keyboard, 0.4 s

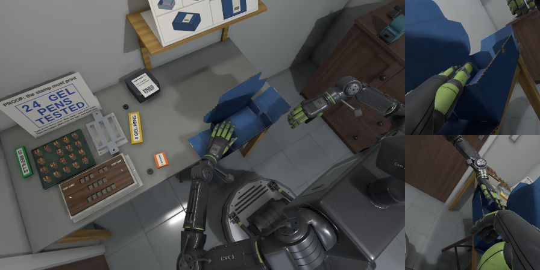R 472 831 432, -19 97 -14, -91 -23 -35, 70, tips 15 4 124, 21 89 126, 4 89 126, -13 90 122, -27 88 109. L 153 923 358, 32 85 42, -31 51 -80, 30, tips 56 -104 75, 27 -144 97, 5 -153 102, -18 -145 97, -39 -122 85. Base. Camera 1668, 5 91 40, 100 -6 0

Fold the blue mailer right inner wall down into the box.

R> d56 r1 w61 i1 j6 L> little 0 0 1
